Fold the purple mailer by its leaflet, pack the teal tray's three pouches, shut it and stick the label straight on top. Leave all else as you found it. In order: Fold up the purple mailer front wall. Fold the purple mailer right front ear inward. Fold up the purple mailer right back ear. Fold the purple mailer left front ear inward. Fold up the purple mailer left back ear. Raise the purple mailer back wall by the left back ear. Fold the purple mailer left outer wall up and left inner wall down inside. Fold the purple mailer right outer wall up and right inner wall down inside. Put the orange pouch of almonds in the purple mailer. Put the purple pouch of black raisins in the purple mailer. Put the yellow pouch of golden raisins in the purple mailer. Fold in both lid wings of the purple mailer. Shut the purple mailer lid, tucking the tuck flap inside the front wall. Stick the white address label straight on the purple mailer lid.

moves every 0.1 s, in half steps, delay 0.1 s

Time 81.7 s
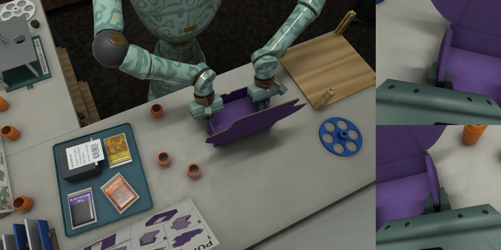C566 R520716339517586453406500466009e450630361 L571720360516588456406500466009e602633431

R497520495
hold
R495514496503502503496
hold
hold
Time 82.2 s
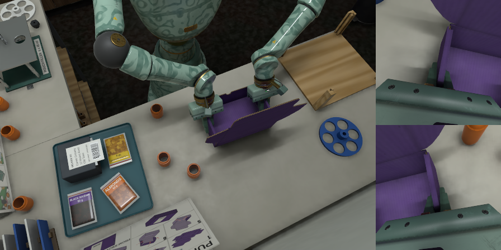C566 R520717339517586452406499466008e451631361 L571720360516588456406500466009e602633431

R497516495502502504500
R497518495501504506500 L507518498496498489507
R495520496499504507500
R494522495499506507510 L507518498496498489510
R494524495498506509505 L507518498496498489504
L505518497
R495518493499504504500
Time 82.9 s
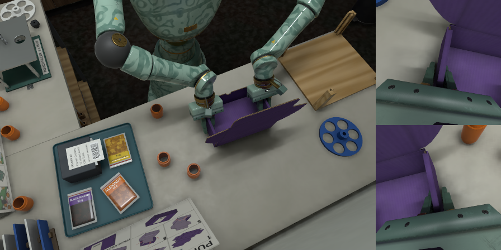C566 R520718339514587452406497467015e452631361 L572720360518588456406503466013e601633431

hold
R495520493 L504520498495498496500
R497522495 L504522498
R497524495
L504524498
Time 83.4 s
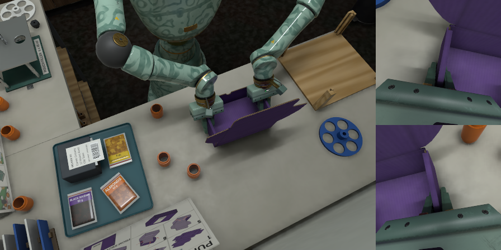C566 R520718339514587453406497467014e452632361 L572720360519588456406503466013e601633431

R497526495 L504526498
R497526495497502500500
hold
hold
R498524493
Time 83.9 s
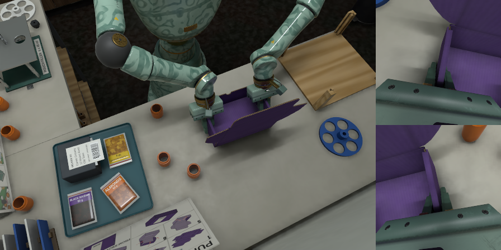C566 R520719339515588454406498467014e452632361 L572720360519588456406503466013e601633431

hold
R498520493494502501516 L503522497495498496517
R501504496496500499500 L498504496494498501500
R504478498498498496509 L491480495493498502508
R498436512503498497500e481450498 L487440507497498503500
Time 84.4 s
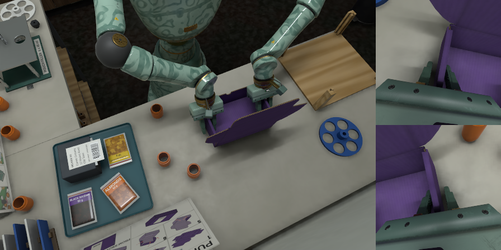C566 R520719340515588455406498467030e451632361 L572720360518588456406502466030e602633431

R487398523512500502507e474420500 L490406522507498503507
R464388519518498507500 L505392538518498507500
R440406501524496509509 L522398543525502507510
R418444462518492507500 L542410537527512504500
R405476430509486502510 L553420533526522500510
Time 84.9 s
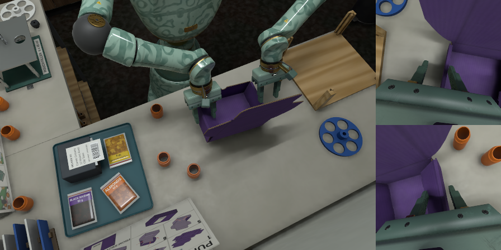C566 R511695341513594467407500464051e436614361 L573696368512594467406501467050e608614439

R397494414504482501500 L560424531524528499500
R395498410502482501509 L561422529523532500510
R395498410502482501500 L563424530523532500500
R397498411502482501510 L560430528521530499500
R397496411500482500500e449514518 L536454519516520500500
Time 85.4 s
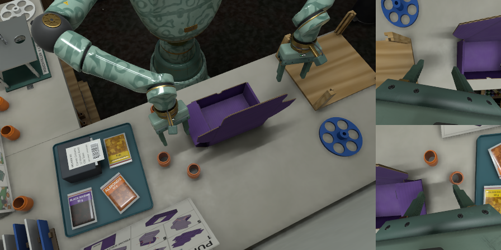C566 R487694321516595472413501451070e416619364 L587679375506598481401505491070e613608449

R397498411500482500509 L514482509
R395498410499482502500
R398500413500482503507
R399504418502482501500
R403514426500484500500
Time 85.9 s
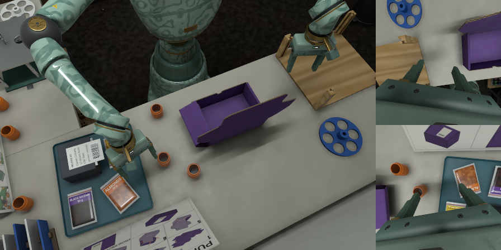C566 R460693297520595476422501438096e408624367 L591673377505599487400505500070e614606451

R422544447
R450572470
R480592486
R499592494
R507562498
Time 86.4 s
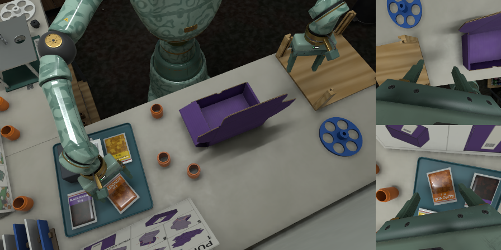C566 R443706285522595478426501432096e414636365 L591673377505599487400505500070e614606451

R506524499
R502502501 L499498502
hold
hold
hold
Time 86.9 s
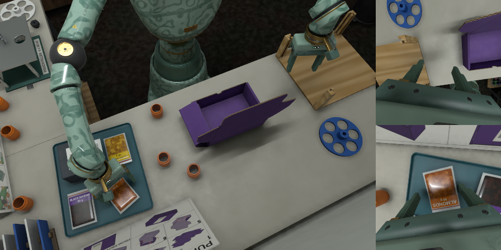C566 R444714285521595478426500432096e418641365 L591673377505599488400505500070e614606451

L500500503
R502498501 L502498504
hold
hold
hold
R506446505e479460501 L458526492492484501491
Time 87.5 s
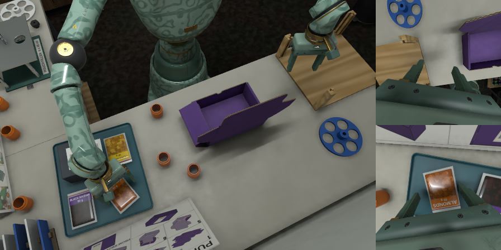C566 R444714285521595478426500432096e418641364 L592673377505599487400505500070e614606451

R513400516503500500500e461432504 L414550482483468502482
R533406545510508500500e458430510 L394560478479462501500
R555442575520518501503 L394562478479462501492
R573466595527526501500 L404568476479466501500
R581476604530528501500 L419574476477470500494
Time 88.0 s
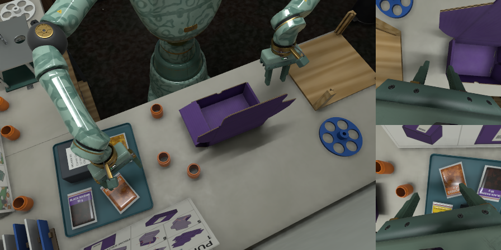C566 R452697295519597484421506439099e410628366 L570686372510596476404503471044e608607441

R584478606530528501500 L449584474471482495500
R585478608531526500500e518466494 L476598470468494492494
R597482594527518496500 L497606469474502491500e480578471
R608488580520510491503 L508604471482502493490e482578478
R617494569516504487500 L509574479490500497500
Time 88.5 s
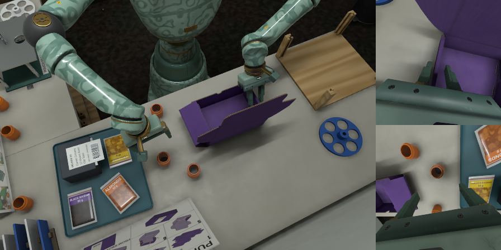C566 R475692321519598503410519460099e412619366 L562710364519588457408501461022e598620429

R618496564514500486500 L506542489496500499487
R616500560512500482500 L505520497
R606514557512500482504 L504518501500500500497
R579548539510500478500 L503520500
R552576522512500476500 L502526501
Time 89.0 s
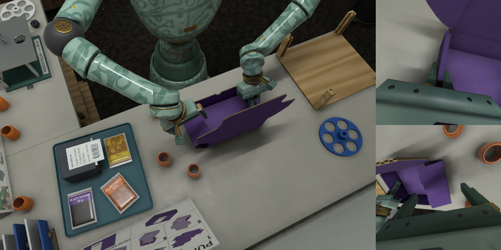C566 R504694336533593514414536464106e424621362 L563718362519587454408500461009e597629427

R524562509507500482500 L502528501
hold
L503524503
R500500497
hold
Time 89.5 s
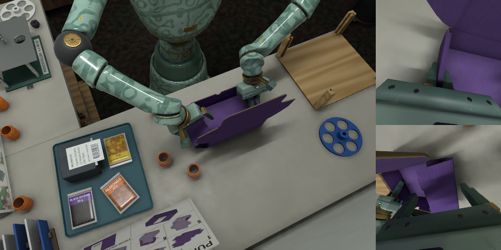C566 R508703338542589518418545465106e426631361 L563718362520587454408500461009e597629427

hold
hold
R501502496
hold
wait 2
R514504501501500498497
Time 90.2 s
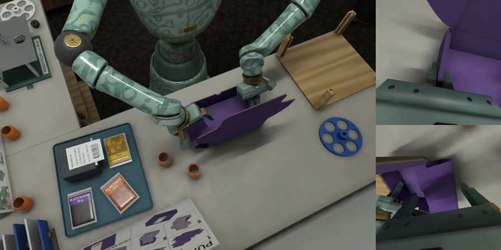C566 R508704338542589518418545465106e426631361 L563718362520586454408500461009e597629427

R526506506503498497500e520502498 L503520503
R534500509
R535488511500500500497
R536486513
R532492511
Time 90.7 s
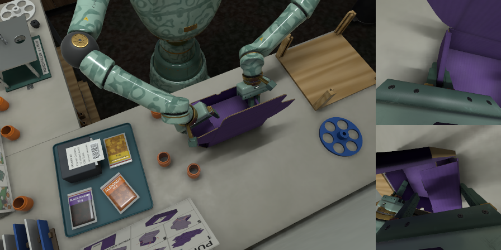C566 R515703340543589519419547465100e430631361 L563718362520586454408500461009e596629427

R528498510499500502500
R523504506494500508492
R508520499478500518500
R493532492463502527478
R485542490453506529500
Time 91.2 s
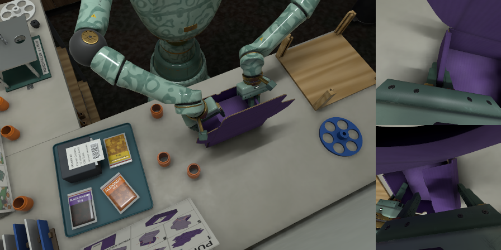C566 R519705341532595504414531460070e439626360 L563718362520586454408500461009e596629427

R485544493453506526484 L502520501
R485540493452508521500e537490502
R491534495455508515490e526520500
R493528497455510508500e518534499
R493524497458510504490e513542500
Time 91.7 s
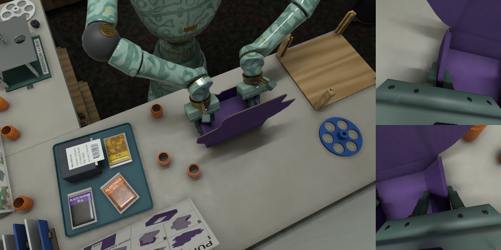C566 R516714340516593467408501460045e447623361 L563718362520586454408500461009e596629427

R494514498472508503488e510532500
R497508500489504504490
R497504497499500502490
R498504499503498497490
R495506493502498494490
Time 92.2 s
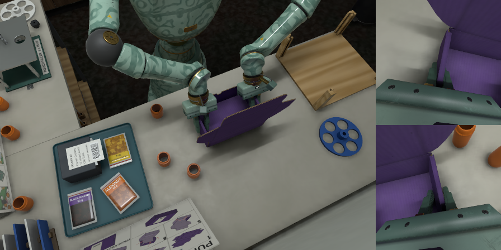C566 R513716339513586452407494463019e447628360 L563719362520586454408500461009e597629427

R495508491502498494491
R495510491503498497500
R498512493501500498497
R498518493
R498524496
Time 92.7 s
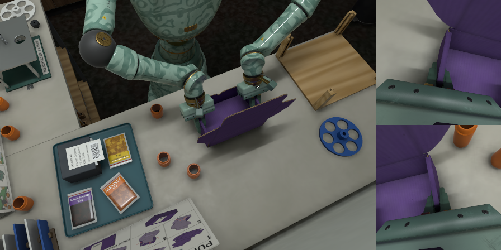C566 R513716338519587454408499461009e442629360 L563719362520586454408500461009e597630427

hold
hold
R497520495
hold
hold
